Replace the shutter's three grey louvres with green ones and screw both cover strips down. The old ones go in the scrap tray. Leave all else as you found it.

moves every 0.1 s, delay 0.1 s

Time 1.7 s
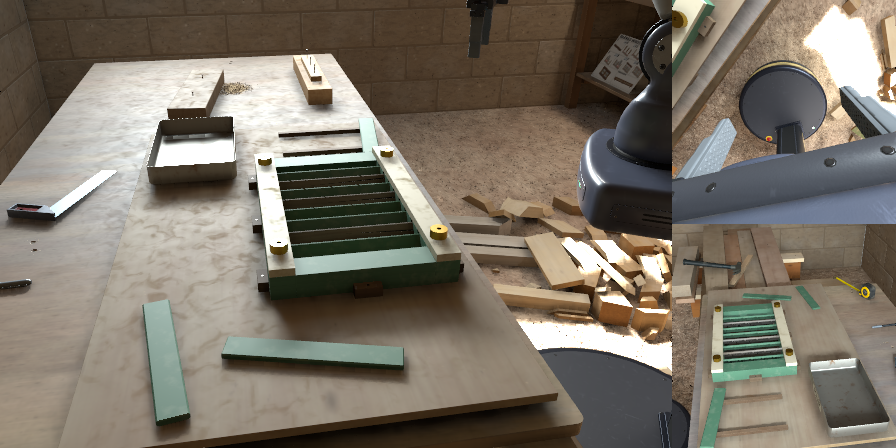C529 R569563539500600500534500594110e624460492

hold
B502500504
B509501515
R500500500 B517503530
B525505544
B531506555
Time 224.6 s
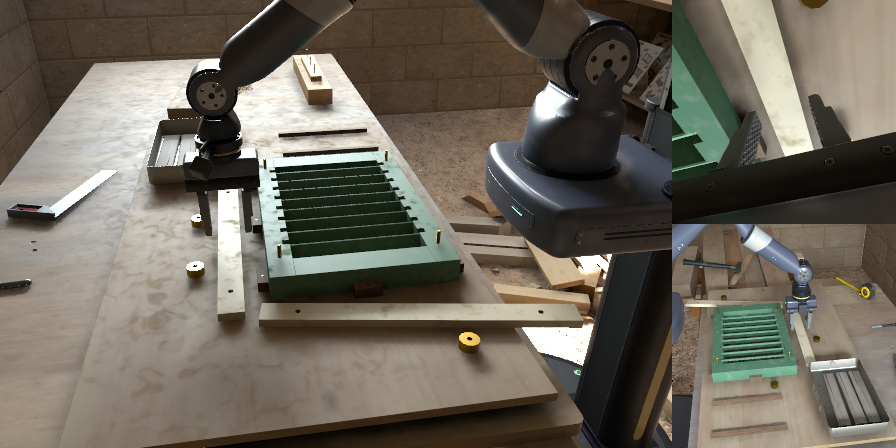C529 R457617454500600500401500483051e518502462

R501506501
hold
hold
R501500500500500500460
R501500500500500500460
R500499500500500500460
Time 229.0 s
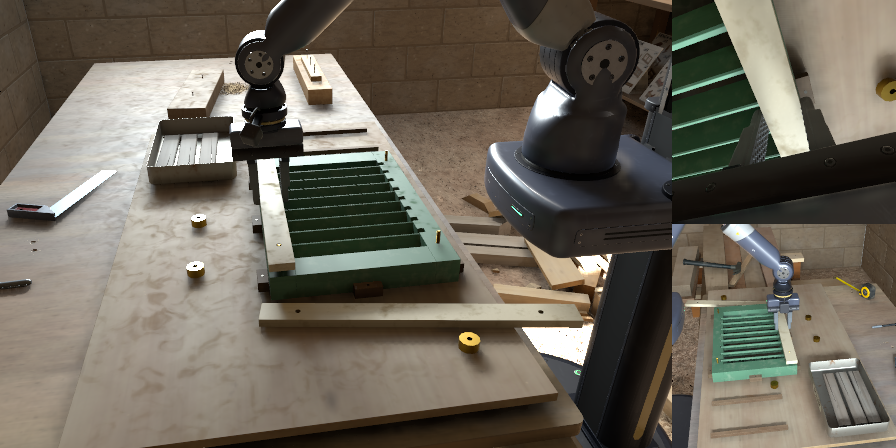C529 R473609466500600500401500483035e528487469

R501504500
R501501501
hold
hold
hold
R501486500500498501500
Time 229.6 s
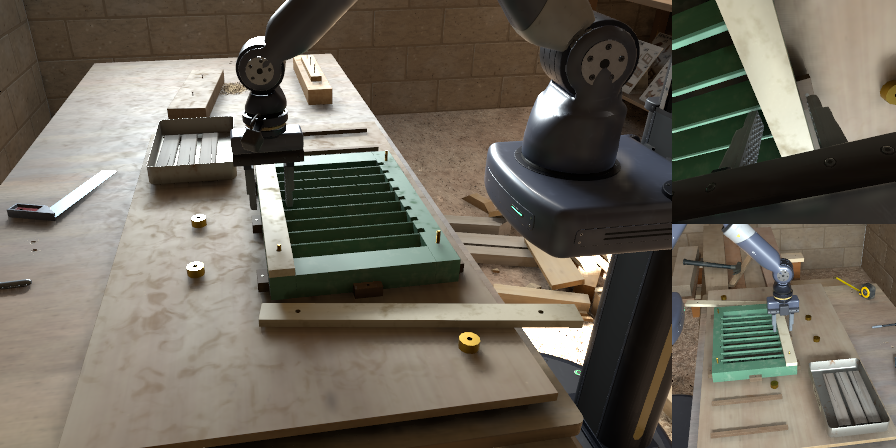C529 R473610466500600500401500483048e528488469

R502473497500493500504
R508472483500484500500
R514480467499476500500
R519489456500473500500
R520496452500473500500
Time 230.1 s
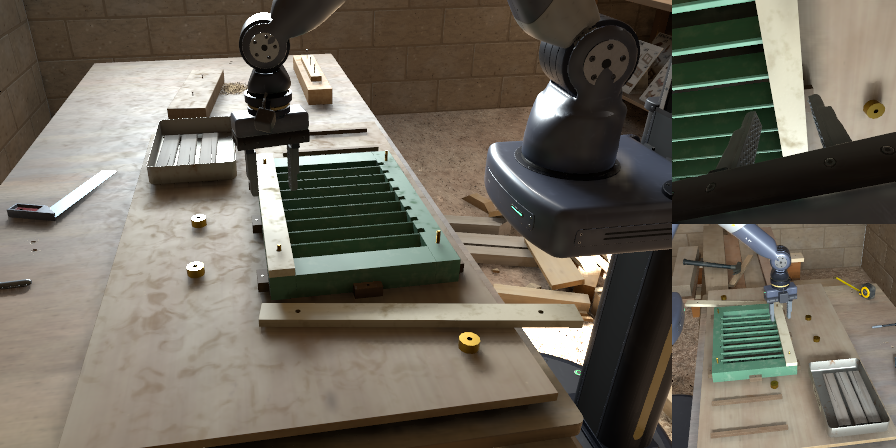C529 R477600456500600500410500457052e536480463

R521499450500474500500
R521500451499475500500
R521500451499475500500
R521500450499475499500
R521499451500475499500
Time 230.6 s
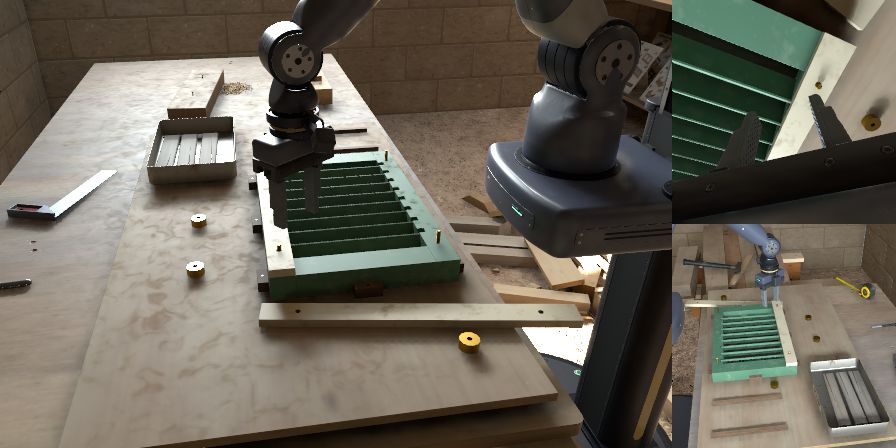C529 R488600429500600500440500420052e542479449

R521500451500474500500
R520507454499473500500
R517515459499472500500
R511522474499476500500
R506524487499481500500
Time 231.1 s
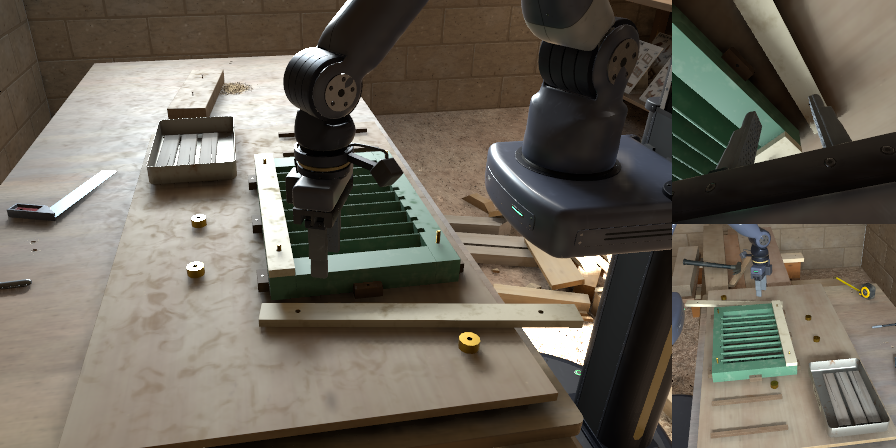C529 R498604405500600500486500401052e544483436

R502517497499490500500
R501507500500496500500
hold
hold
hold
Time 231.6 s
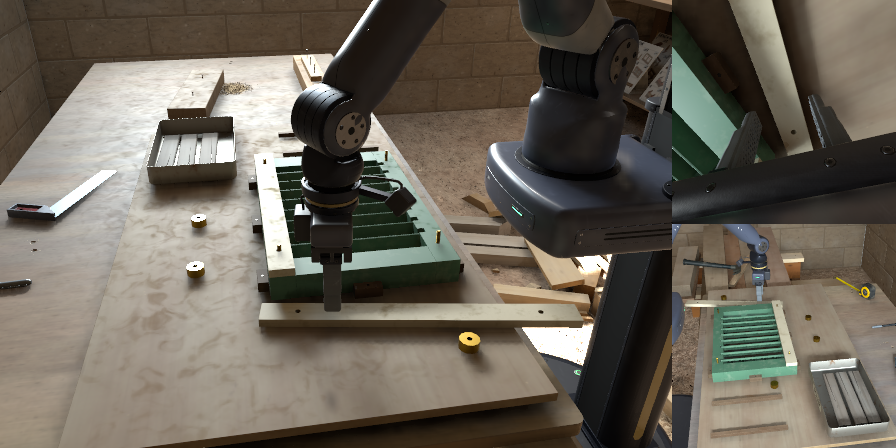C529 R499610403500600500500500400052e542486434

hold
R500499502
R500499503
hold
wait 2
R511501500
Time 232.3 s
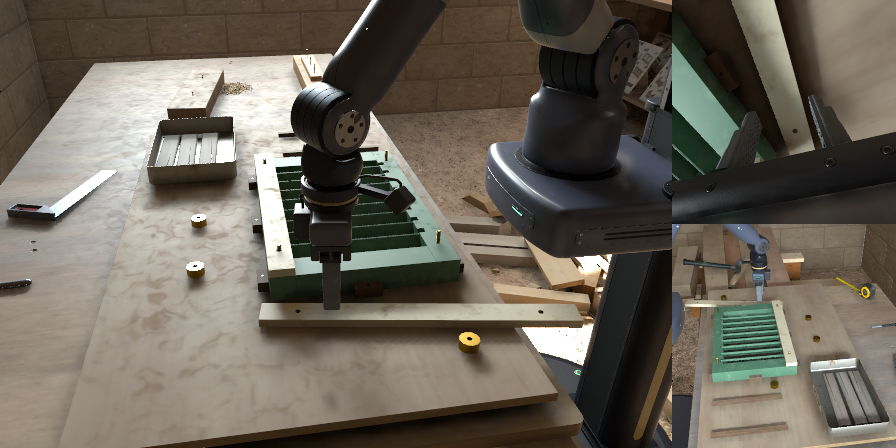C529 R499610403500600500500500400052e542486434

R522502500
R532504500
R539505501
R543506501
R541505500
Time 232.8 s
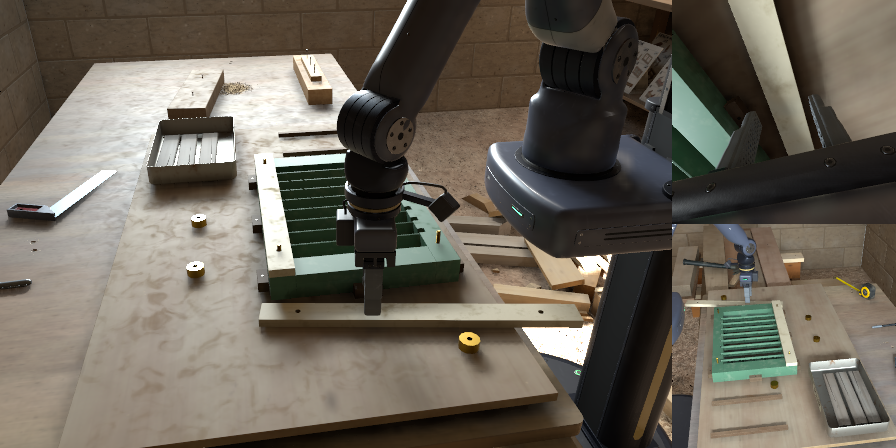C529 R516613403500600500500500400052e549482431

R535504500
R526503501
R514502501
hold
hold
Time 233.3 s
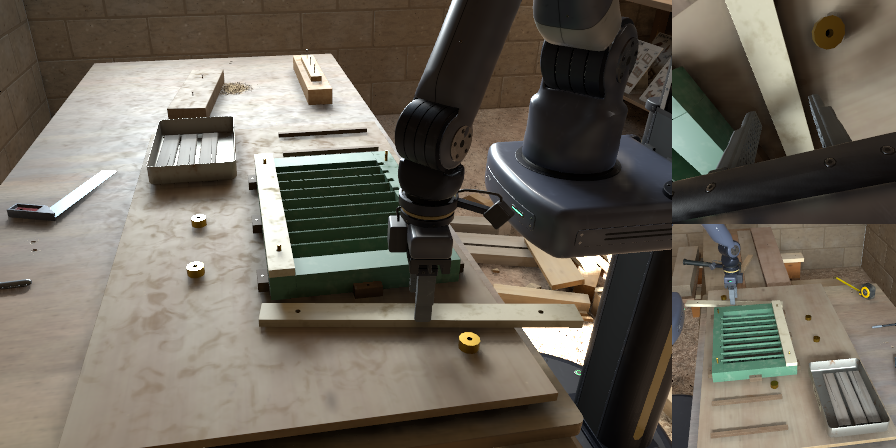C529 R528615403500600500500500400052e554480429

hold
R501505501
R501510501
R500512501
R500510500
R500506500
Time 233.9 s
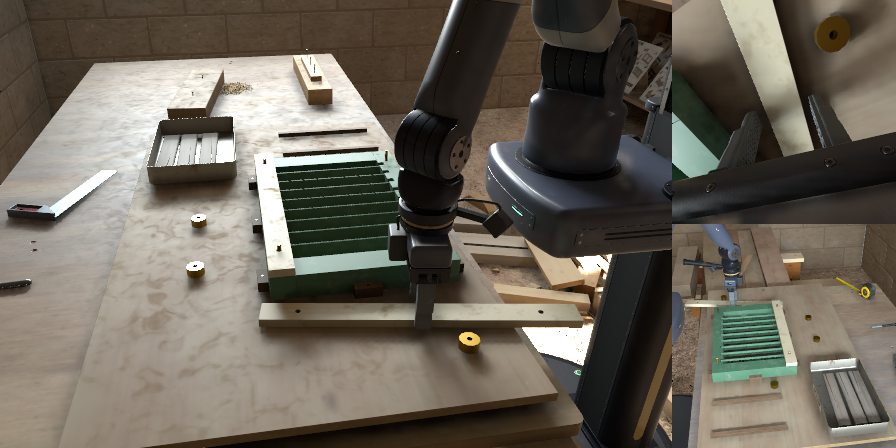C529 R528619403500600500500500400052e551483427

R501502501
R500500501
R500500501
R500500501499500500460
R501499501499500500460
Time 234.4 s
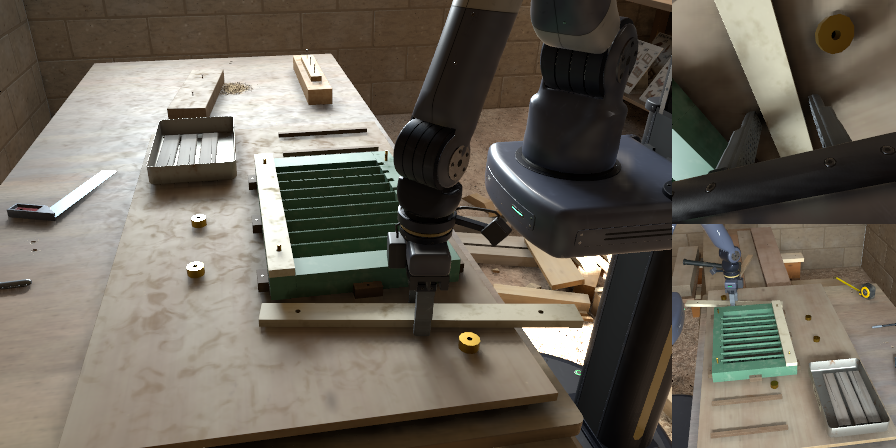C529 R528620403500600500500500400047e550484426

R500499501500500500460
R500499501500500500461
hold
hold
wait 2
R500485501
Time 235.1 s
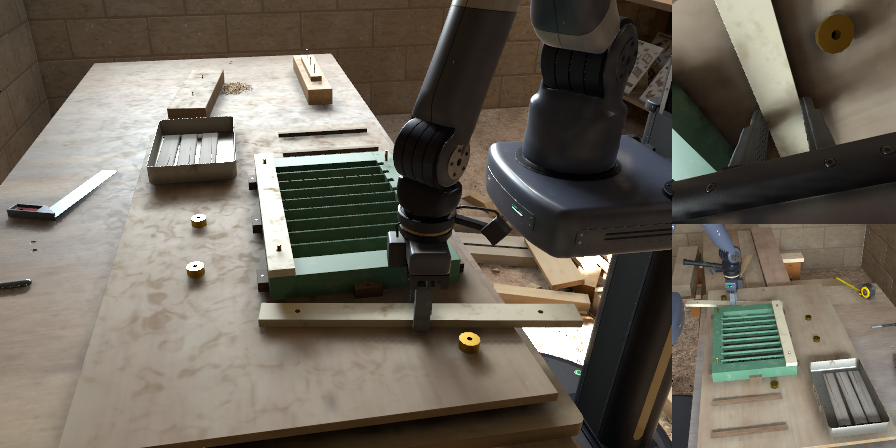C529 R528620403500600500500500400035e551484427

R500470501500501500500
R501456502500508500500
R501451505500515500500
R501460520500522500500
R501475537501527500500
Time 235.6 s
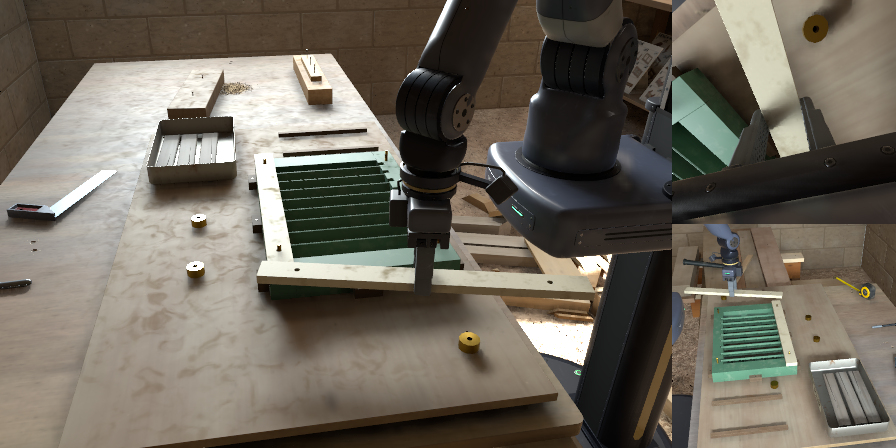C529 R528601404500600499484499401035e562471440

R502488549500528500500
R502496555500527500500
R502499557501527500500
R502500557501527500500
R502500556501526500500
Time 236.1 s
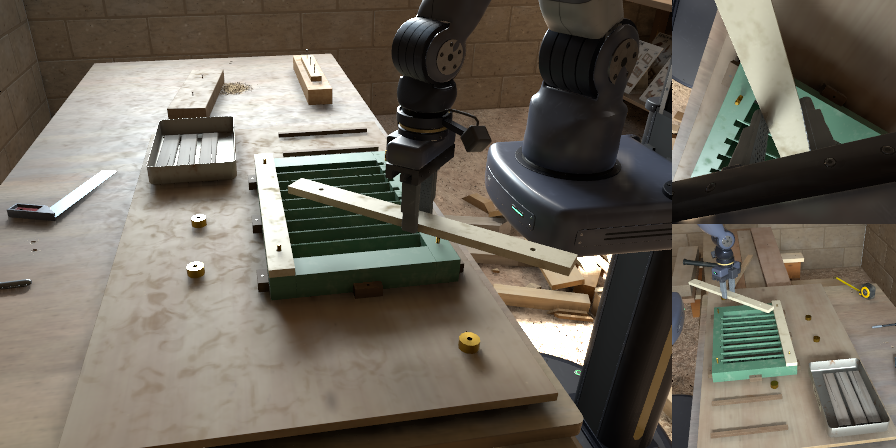C529 R528597432500600500437500422035e565465455

R502500556501525500500
R502500556501526500500
R502500557500526500500
R501500556501526500500
R502503554501525500500
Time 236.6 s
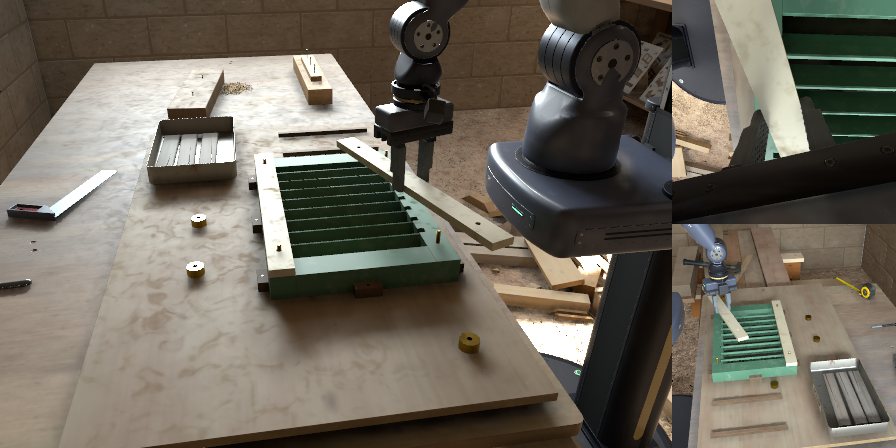C529 R529597462500600499408500461035e567463469

R501512538501517500500
R501520520501509500500
R500516508
R500506503
R500501501
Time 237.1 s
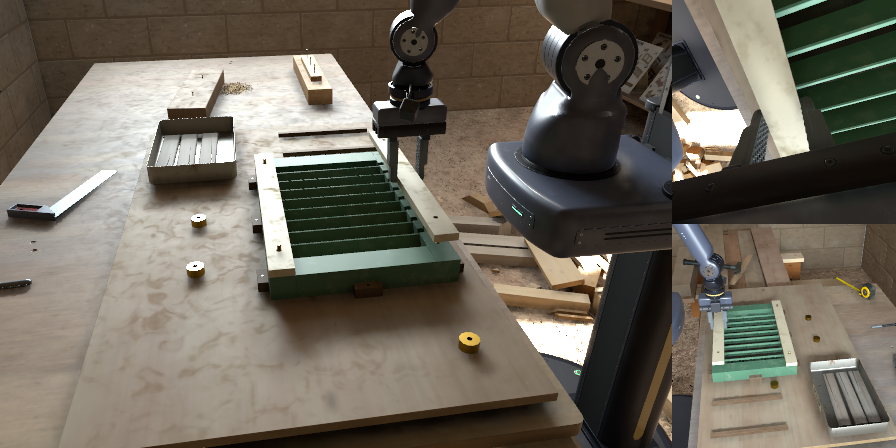C529 R529603476500600500401500483035e559466474

R500500500
hold
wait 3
R500500499
hold
R500500500
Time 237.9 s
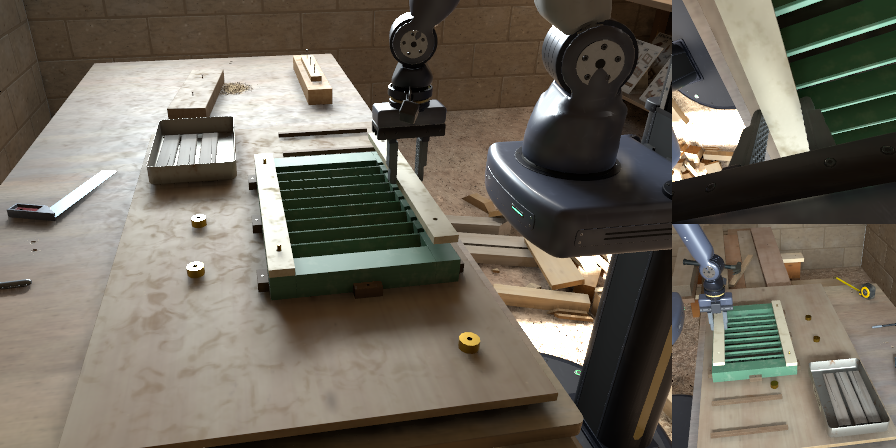C529 R529604475500600500402500483035e559466474

hold
hold
R503500501
R506500502500501500500
R505501502
R503502501
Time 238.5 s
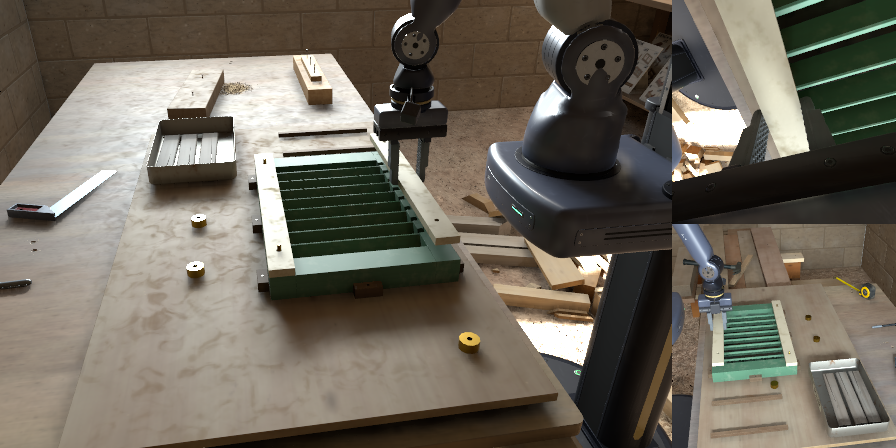C529 R531604476500600500401500483035e559466474

R502503500
R501503500
R500505500
R500506500
R500504501
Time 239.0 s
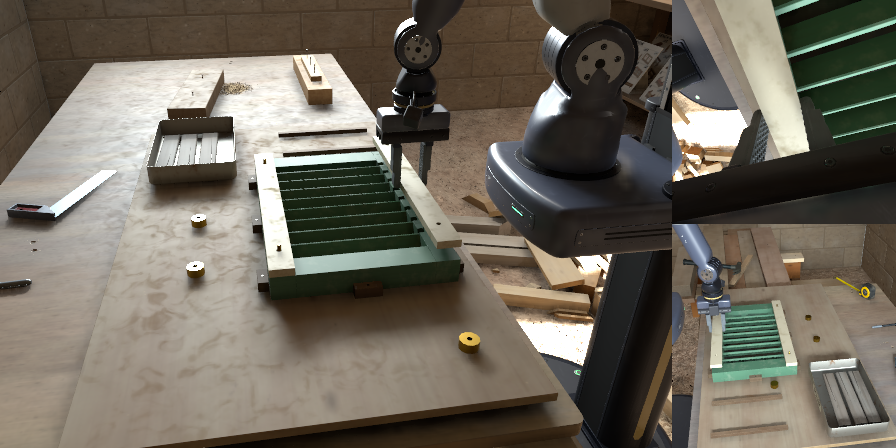C529 R531606476500600500401500483035e555467474

hold
hold
R500503500
R500507500
R501508500
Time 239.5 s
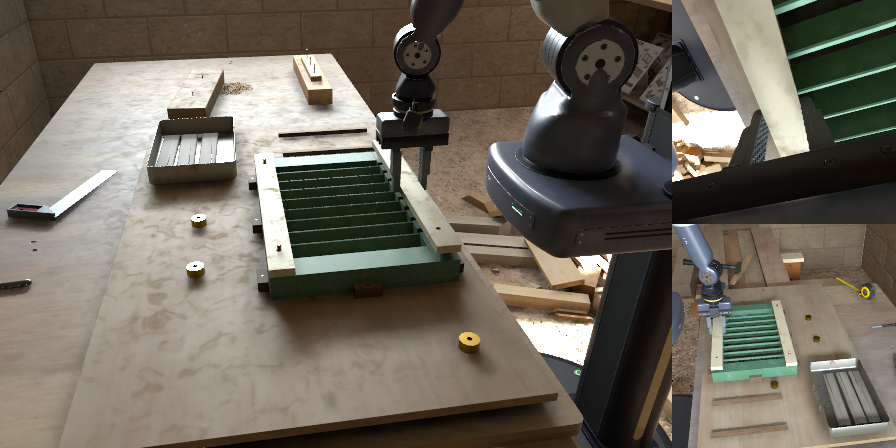C529 R531609476500600500401500483035e553469475

R500507500500500500513
R500505500
hold
hold
R501499501
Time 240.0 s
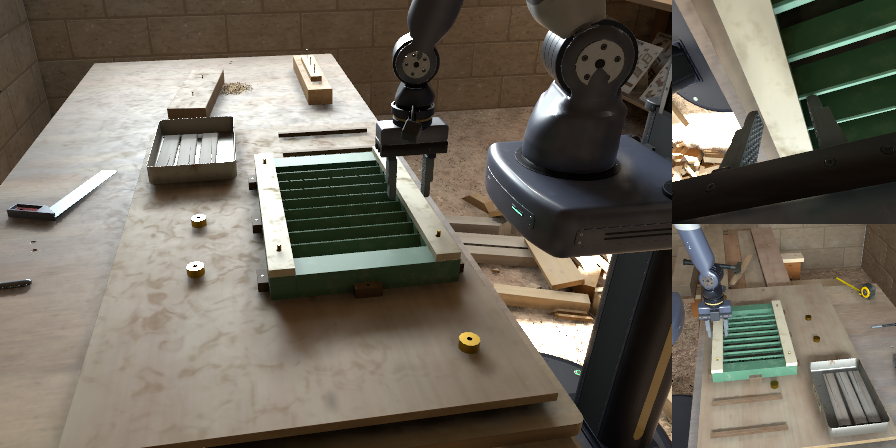C529 R531611476500600500401500483048e550470475

hold
hold
hold
R500486500500498500500
R500474497500495500494
R503473482500490500500
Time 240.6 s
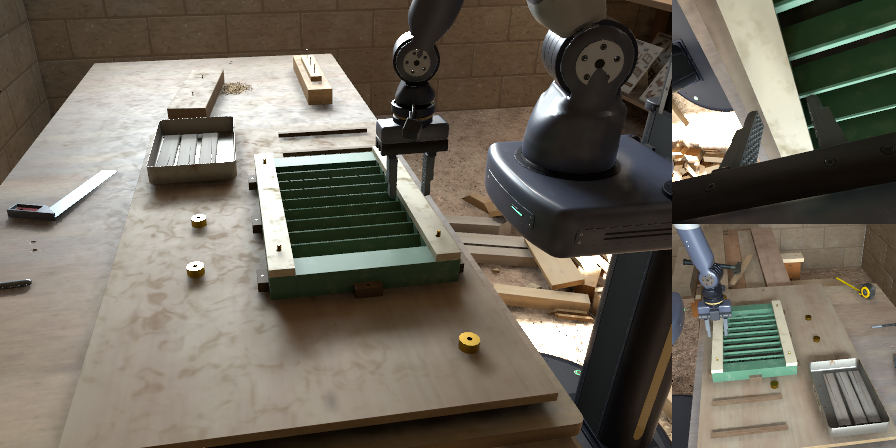C529 R531607476500600500402500481048e557467474

R505479466500484500500
R506488454500482500500
R506496449500483500500
R506500447499483500500
R506501447499483500500
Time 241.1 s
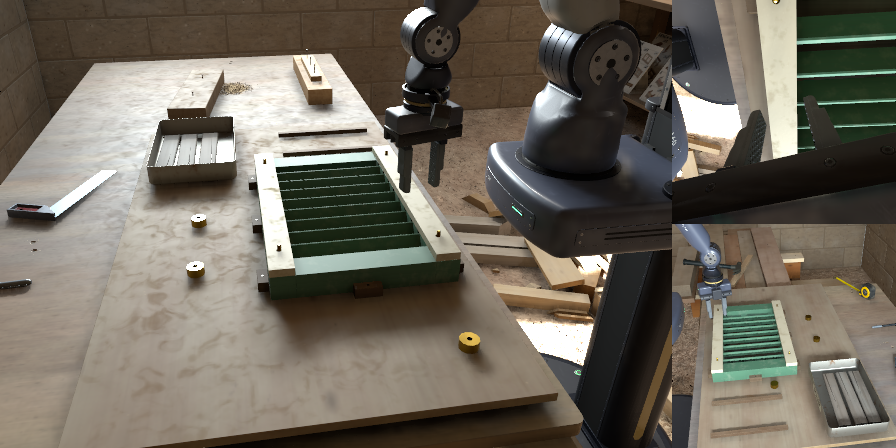C529 R534599455500600501411500454042e566464462

R507501446499483500500
R506500445499483499500
R506500446499483499500
R506501446499483500500
R506501446499483500500
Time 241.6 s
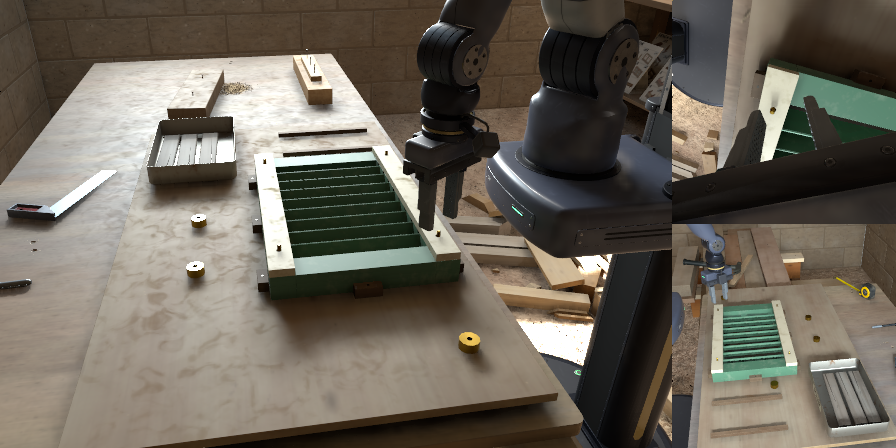C529 R537599428500600501428500431042e567465451

R506500447499484499500
R506500446499483499500
R506503448499483500500
R505515454499481500500
R504527463499480500500
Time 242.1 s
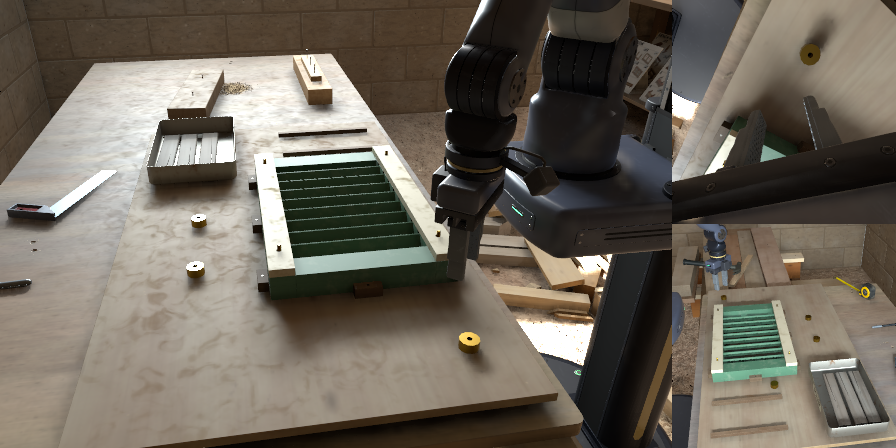C529 R541601397500600501456500410042e567472432

R502533478499483500500
R501531492499488500500
R500519500499494500500
hold
hold
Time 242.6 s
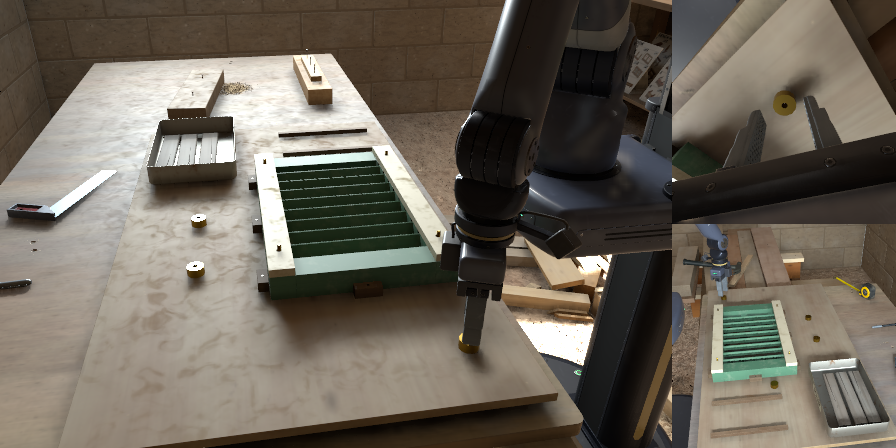C529 R542614389500600500478500403042e563480422

hold
hold
R500506501
R501513500
R501516500
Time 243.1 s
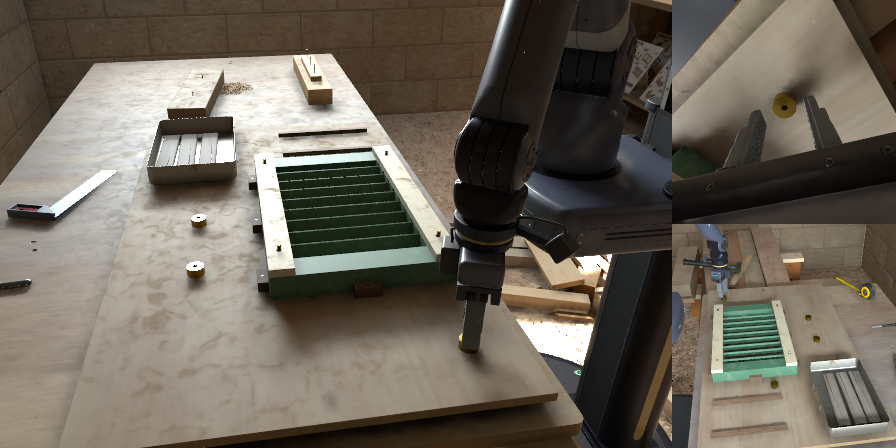C529 R542617389500600500477500403042e562482420

R500513500
R500507501
R500502501500500500500
R500501501
R500501501500500500460
